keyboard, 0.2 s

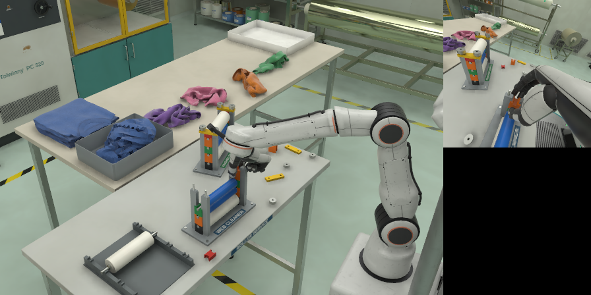R 59 950 1319, -26 94 24, 66 -1 75, 33, tips 21 39 176, 34 94 178, 9 93 178, -14 57 94, -31 55 85. Base. Camera 1103, 0 54 84, 100 0 0

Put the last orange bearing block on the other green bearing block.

> r12 z2 thumb 0 -1 0 middle 0 1 0
